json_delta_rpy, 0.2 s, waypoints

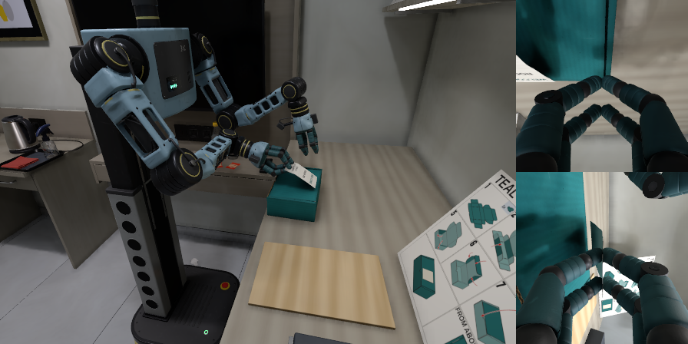R 446 38 984, 95 -4 -31, 31 -1 95, 0, tips 19 -5 130, 19 6 130, -19 6 130, -19 -5 130. L 510 150 997, 31 -2 -95, 4 100 0, 0, tips 19 6 131, 19 -7 130, -19 -7 130, -19 6 130. Base. Camera 546 -779 1389, -21 86 -46, 97 23 -2

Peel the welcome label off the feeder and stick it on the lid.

{"right": {"position": {"x": -1.9, "y": 0.6, "z": -17.8}, "rotation": {"roll": 0.1, "pitch": 1.5, "yaw": -0.5}, "thumb": {"thumb_x": -0.5, "thumb_y": 11.3, "thumb_z": -5.3}, "index": {"index_x": 0.0, "index_y": -22.8, "index_z": -14.0}, "middle": {"middle_x": 0.0, "middle_y": -21.8, "middle_z": -13.8}, "ring": {"ring_x": 0.0, "ring_y": 18.1, "ring_z": -10.0}}, "left": {"position": {"x": 2.5, "y": -13.9, "z": -2.8}, "rotation": {"roll": 0.1, "pitch": 2.2, "yaw": -0.5}, "thumb": {"thumb_x": 0.0, "thumb_y": -2.6, "thumb_z": -0.8}, "index": {"index_x": 0.0, "index_y": 3.4, "index_z": -1.6}, "middle": {"middle_x": 0.0, "middle_y": 3.4, "middle_z": -1.5}, "ring": {"ring_x": 0.0, "ring_y": -3.1, "ring_z": -1.6}}, "base": {"forward": -0.1, "left": 0.0, "turn_left": 0.0}}
